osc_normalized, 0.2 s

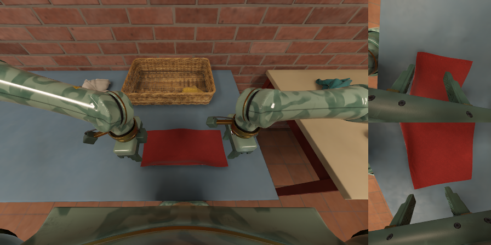R 334 -157 91, -1 0 -100, 100 6 -1, 60. L 324 154 91, -1 0 -100, 100 5 -1, 59. Base. Head 0 56. Camera 163 0 498, 56 0 -83, 0 -100 0

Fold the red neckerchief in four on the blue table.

[0.121, 0.087, -0.002, 0.000, 0.001, 0.199, -0.09, -0.022, -0.083, -0.008, 0.000, 0.001, 0.195, -0.13, 0.000, 0.000, 0.000, 0.000, 0.000]
